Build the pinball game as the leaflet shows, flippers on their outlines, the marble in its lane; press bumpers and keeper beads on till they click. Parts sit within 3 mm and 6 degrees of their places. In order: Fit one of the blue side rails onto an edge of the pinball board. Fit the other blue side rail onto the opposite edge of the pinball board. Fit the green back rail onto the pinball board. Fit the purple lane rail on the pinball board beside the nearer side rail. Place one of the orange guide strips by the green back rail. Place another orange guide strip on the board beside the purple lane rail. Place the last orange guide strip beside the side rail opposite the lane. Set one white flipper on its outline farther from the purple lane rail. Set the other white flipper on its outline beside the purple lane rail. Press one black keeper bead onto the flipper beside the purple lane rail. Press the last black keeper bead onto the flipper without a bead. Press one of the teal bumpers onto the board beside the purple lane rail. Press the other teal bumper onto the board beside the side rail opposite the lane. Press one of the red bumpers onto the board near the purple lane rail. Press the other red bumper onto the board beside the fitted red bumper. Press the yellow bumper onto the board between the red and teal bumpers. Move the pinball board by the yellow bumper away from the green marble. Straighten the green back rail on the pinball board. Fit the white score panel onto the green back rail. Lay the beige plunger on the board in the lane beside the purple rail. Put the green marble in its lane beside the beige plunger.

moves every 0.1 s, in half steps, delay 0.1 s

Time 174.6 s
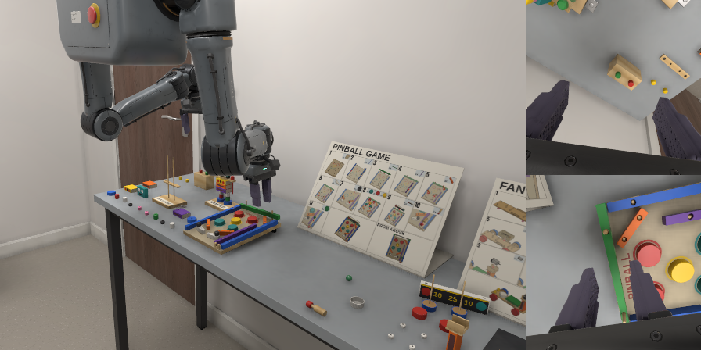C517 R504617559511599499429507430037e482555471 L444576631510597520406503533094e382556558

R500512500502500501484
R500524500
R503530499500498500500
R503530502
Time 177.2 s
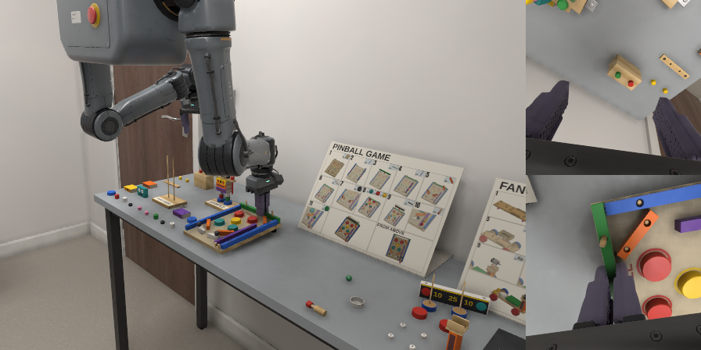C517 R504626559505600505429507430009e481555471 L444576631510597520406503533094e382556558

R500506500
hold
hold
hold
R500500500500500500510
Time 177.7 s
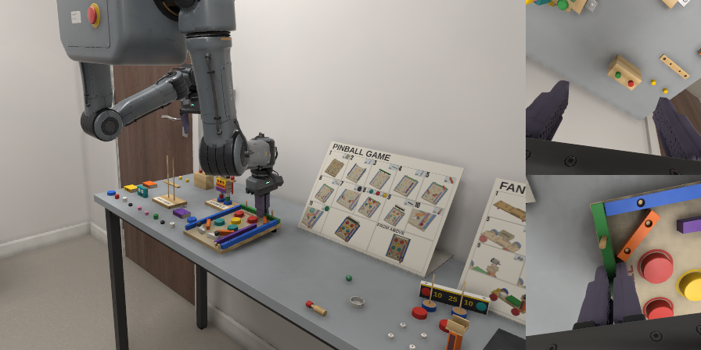C517 R504627560505600505429507430009e481555471 L444576631510597520406503533094e382556558

R500500500500500500506
hold
hold
R500498500
R500482500
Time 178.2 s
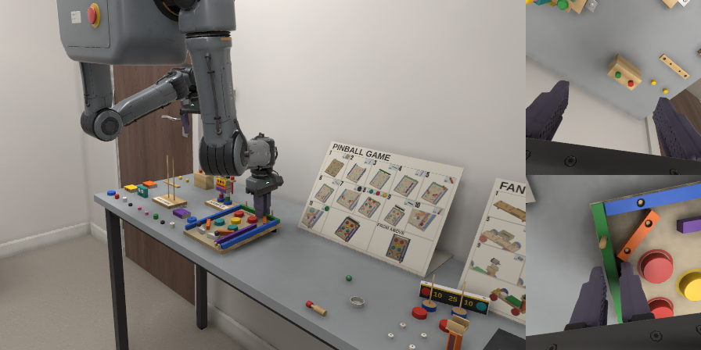C517 R504627560505600505429507430019e481555471 L444576631510597520406503533094e382556558

R493468496502506501500
R471470479503532502500
R446480461502562504500
R432490450502578504500
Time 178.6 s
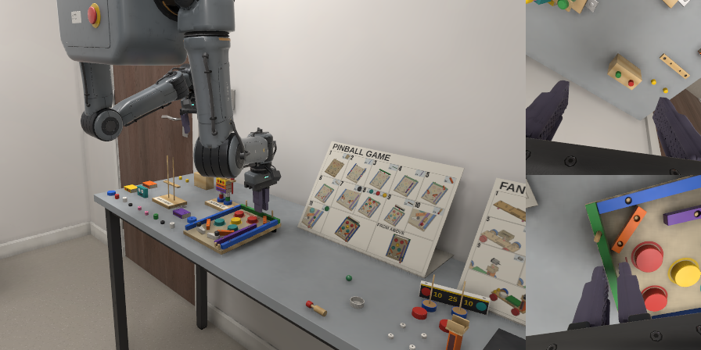C517 R502622558505600506422507438015e478556468 L445575632511597520406503533094e382556558

R428494450502586504500
R429500448504588505500
R429504448504586505493
R429508448504584505500
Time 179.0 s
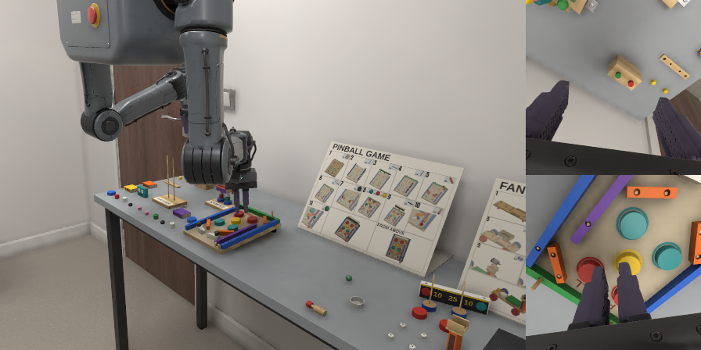C517 R486620547505600505400505497015e474556454 L444576631510597520406503533094e382556558

R433510453504582505500
R443512459502572504500
R454514468501556503500
R470514481502536501500
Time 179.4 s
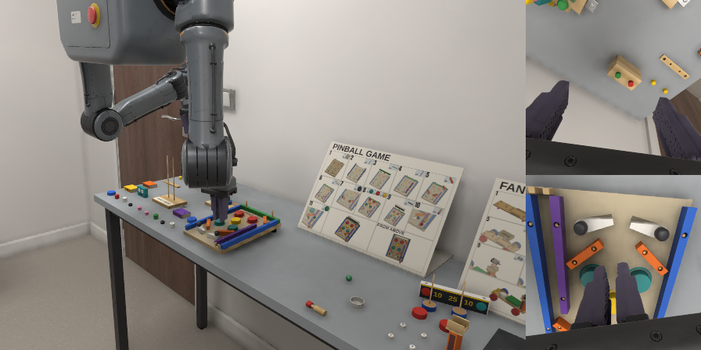C517 R472622536505600505417501556006e475554445 L444576631510597520406503533094e382556558

R485514490502520501500
R494510494500508500500
R497506498500504500500
hold
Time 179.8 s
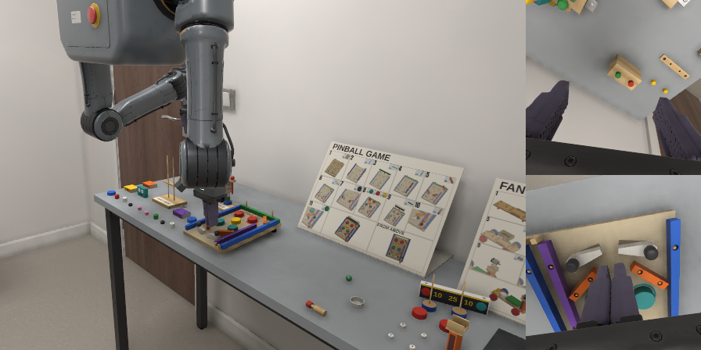C517 R467625533505600505429500570006e475554444 L444576631510597520406503533094e382556558

hold
hold
R502508501
R502516501
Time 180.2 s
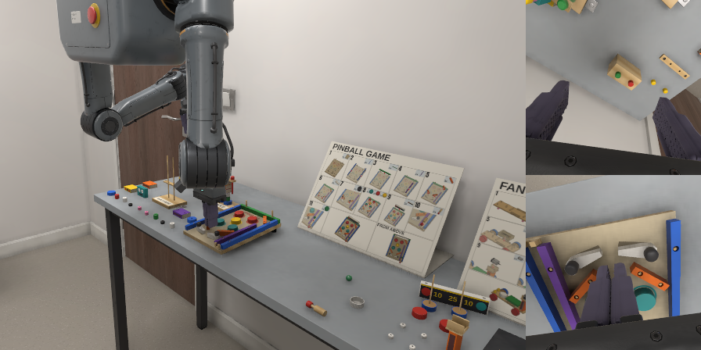C517 R467625533505600505430500571006e474554444 L444576631510597520406503533094e382556558

R500520500
R500518500
R500512500
R498506499
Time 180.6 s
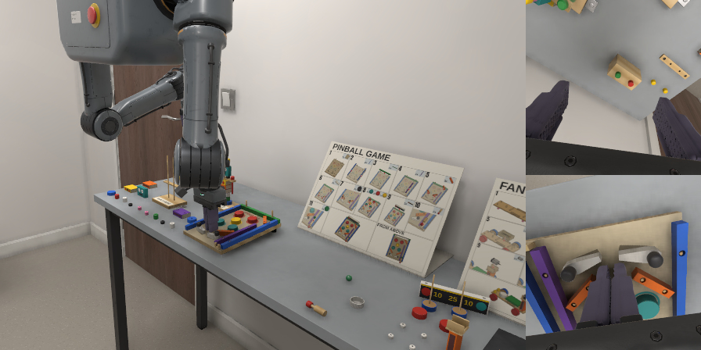C517 R467629533505600505430500571006e471554445 L444576631510597520406503533094e382556558

R495504497
R496502495
R496502495
R496500495
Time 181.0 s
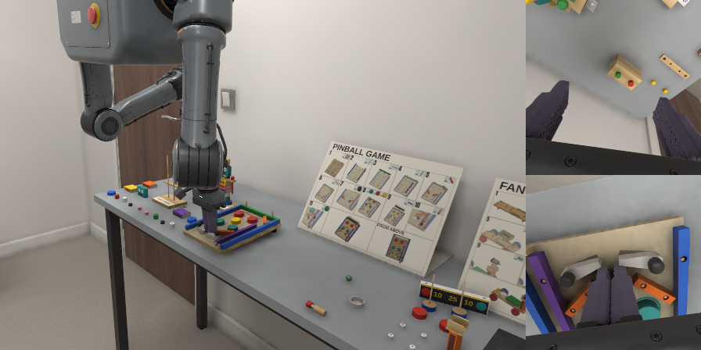C517 R466630532505600505430500571006e471554444 L444576631510597520406503533094e382556558

R496500495
hold
hold
hold
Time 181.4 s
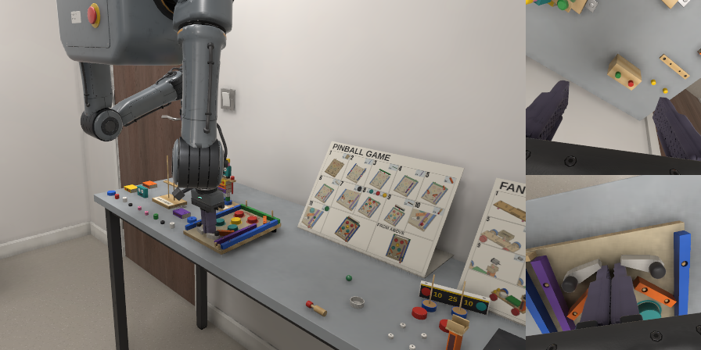C517 R466630531505600505430500571006e471554444 L444576631510597520406503533094e382556558

R502494501
R502486501
R502474501
R500458500498500499500
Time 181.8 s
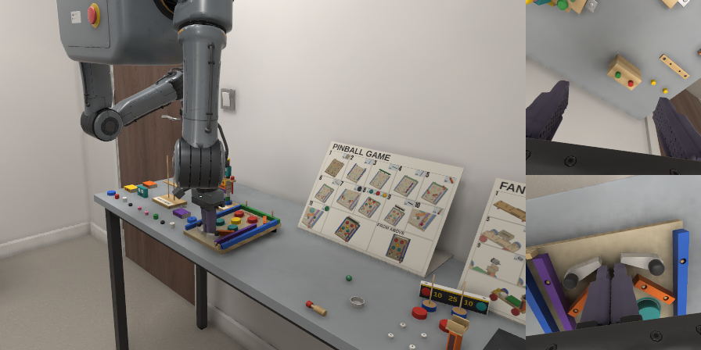C517 R466629532505600505430500571006e472554443 L444576631510597520406503533094e382556558

R510432492498496499500
R526412481500490500500
R557418462497478501500
R585434452496468500526e509480442
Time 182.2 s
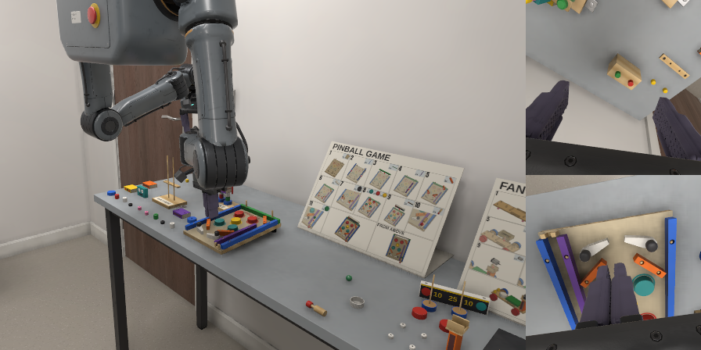C517 R469614530505600505427501568006e484552442 L444575631510597520406503533094e382556558

R600452447496462500500e471482437
R606464444497458501500e440484445
R610472442498458499500e420490466
R616478440497458498500e415498492
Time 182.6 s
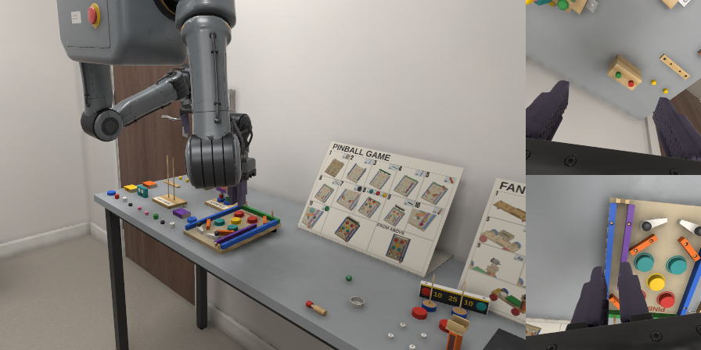C517 R489602519504600504411501545024e478548429 L444575631511597520406504533094e382556558

R617486439495458497500e421506521
R617490439495458497500e437512543
R617492439497458498500e460516560
R615496438497458498500e485520569
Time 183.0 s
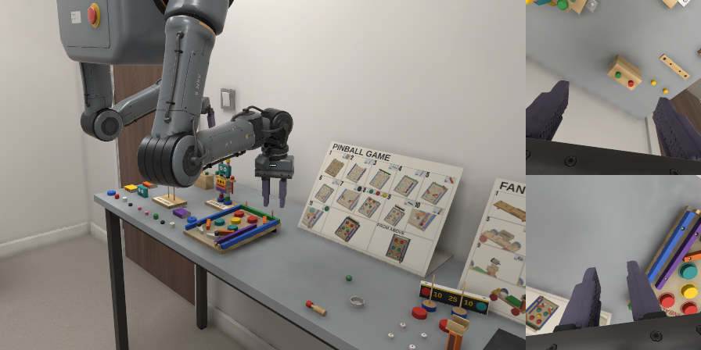C517 R515598506503600504401503515032e459550433 L444576631511597520406503533094e382556558

R616498436497458498500
R616502436496458500500
R615504438496456500500
R615506438497456498500
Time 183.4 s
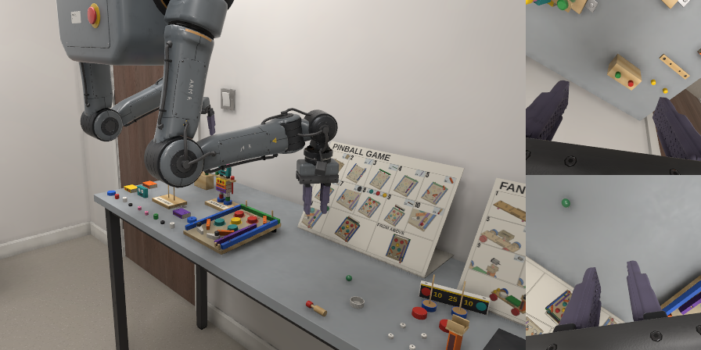C517 R540597492502600503402503482032e460554450 L444576631510597520406503533094e382556558

R612510438497458498500
R614514439496458500500
R615518438496458500500
R614520439497458501500
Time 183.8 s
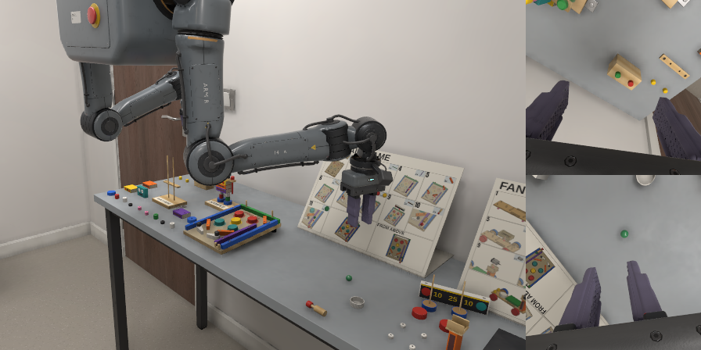C517 R565599480501600502413502451032e477556462 L444576631510597520406503533094e382556558

R611526440498458499500
R610532442498460499500
R605542443497460501500
R598550446498462499500
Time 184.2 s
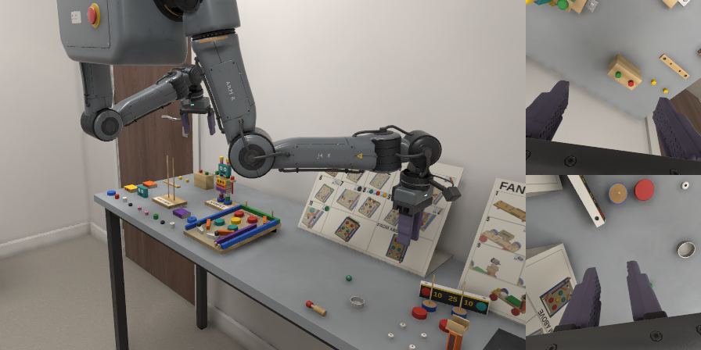C517 R590604467500600501432501426032e499552465 L444576631511597520406503533094e382556558

R578556459500472500500
R553558472500480500500
R527546484499488497500
R507532493
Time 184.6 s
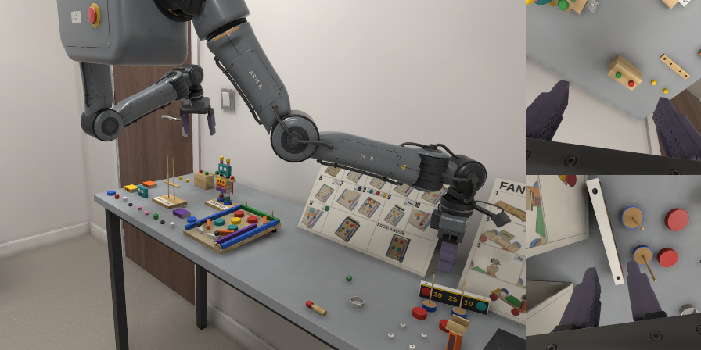C517 R608616458499600500450500413032e520541461 L445576631511597520406503533094e382556558

R500520500500498500500
R502510501
hold
R498504499
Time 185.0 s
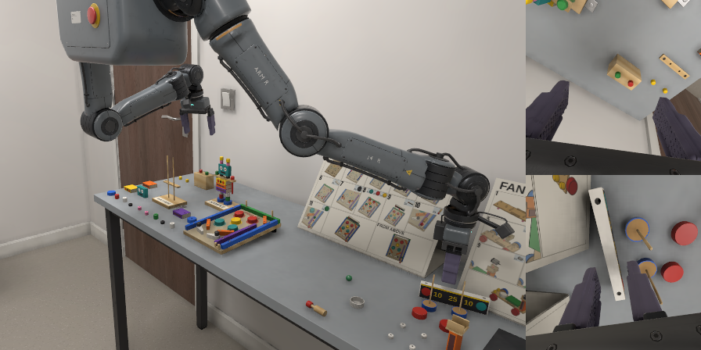C517 R609620457500600500452500412032e523539460 L444576631510597520406503533094e382556558

hold
hold
R499514502501498498500
R498528503
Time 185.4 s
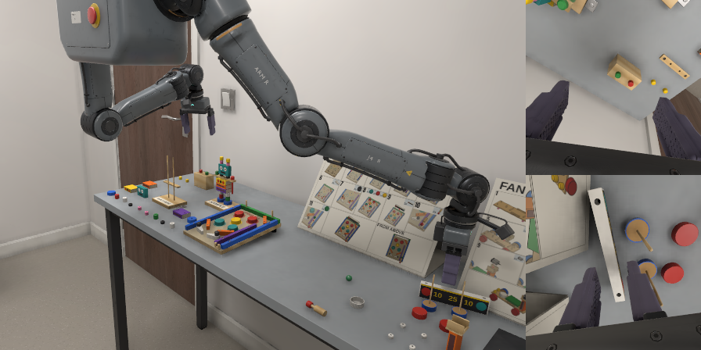C517 R609620457500600500452500412032e523539460 L444576631510597520406503533094e382556558

R497536501
R500534500
R502524501
R500516500
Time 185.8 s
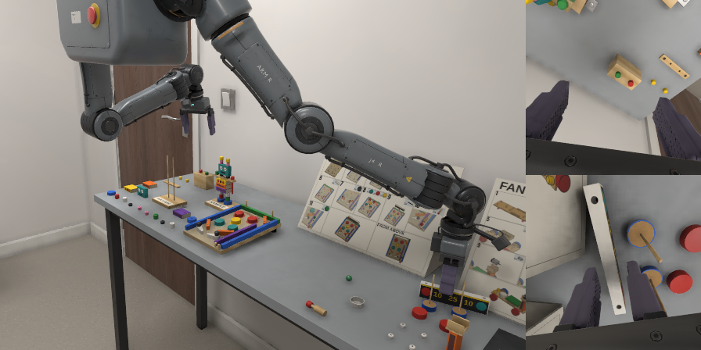C517 R609628457500600500453500412032e525537460 L444576631510597520406503533094e382556558

R500508500
hold
hold
R500500500500500500468
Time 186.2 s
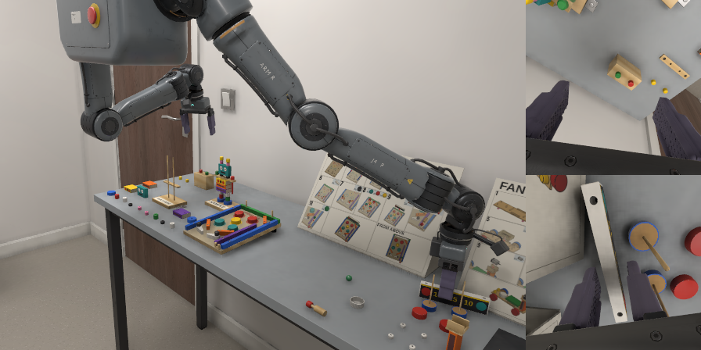C517 R609630457501600500453501412032e527536460 L444576631510597520406503533094e382556558

hold
hold
hold
hold
hold
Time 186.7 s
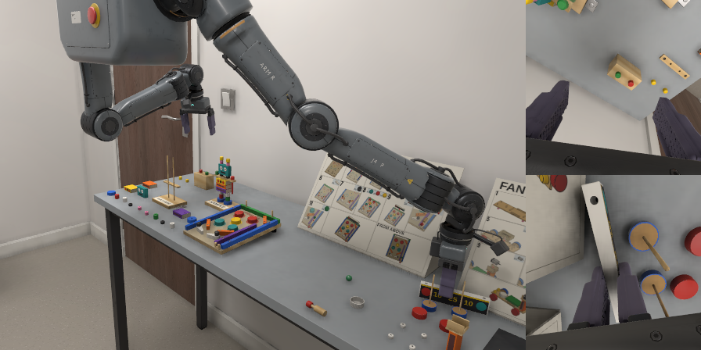C517 R609630457501600500453500412013e527536460 L444576631510597520406503533094e382556558

hold
hold
R502484501
R497466505
R476454523e448538500
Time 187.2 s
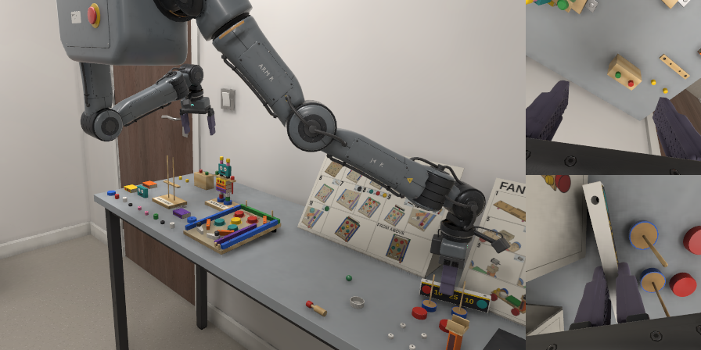C517 R609627458501600500453501412013e526536460 L444576631510597520406503533094e382556558

R452448546500502500500e425550510
R430456562502506501500e411554524
R417466575502508501500e408550534
R412476584502506501500
